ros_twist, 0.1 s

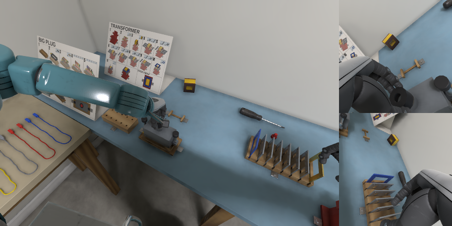R 380 -337 192, 1 0 -100, 87 50 1, 18, tips 15 24 124, 15 70 125, 7 43 74. L 459 155 128, 0 0 -100, -100 5 0, 32, tips 15 -23 125, 23 -70 126, 6 -70 125. Base. Head 15 48. Camera 120 21 577, 65 17 -74, 26 -97 0

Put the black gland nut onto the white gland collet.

right_twist: {linear: {x: 0.000, y: 0.000, z: 0.000}, angular: {x: 0.00, y: 0.00, z: 0.00}}
right_gripper: {position: 0.018}
right_thumb: {thumb_x: 0.000, thumb_y: 0.000, thumb_z: 0.000}
right_index: {index_x: 0.000, index_y: 0.000, index_z: 0.000}
right_middle: {middle_x: 0.000, middle_y: 0.000, middle_z: 0.000}
left_twist: {linear: {x: 0.009, y: -0.010, z: -0.013}, angular: {x: -0.02, y: 0.08, z: 0.10}}
left_gripper: {position: 0.017}
left_thumb: {thumb_x: 0.000, thumb_y: 0.000, thumb_z: 0.000}
left_index: {index_x: 0.000, index_y: 0.000, index_z: 0.000}
left_middle: {middle_x: 0.000, middle_y: 0.000, middle_z: 0.000}
cmd_vel: {linear: {x: 0.000, y: 0.000}, angular: {z: 0.00}}
head: {pan: 0.00, tilt: 0.00}
